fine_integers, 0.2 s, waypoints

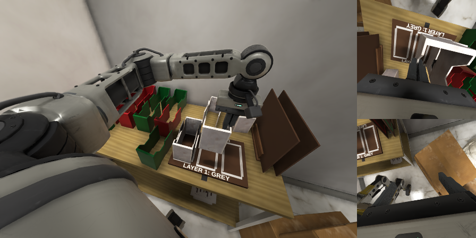R 267 -363 289, 37 14 -92, 36 -93 0, 110. L 431 92 224, 0 0 -100, -35 94 0, 3. Base. Head 38 43. Camera 105 51 522, 58 45 -68, 62 -79 0
26677,-36261,28864,-29583,-5463,-6024,11000,43074,9227,22392,-5562,30918,17,329,0,0,0,6644,7511

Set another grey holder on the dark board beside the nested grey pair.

26670,-36263,28868,-29583,-5464,-6027,11000,43223,9217,22092,-5576,30993,-47,0,1,4,4,6640,7511
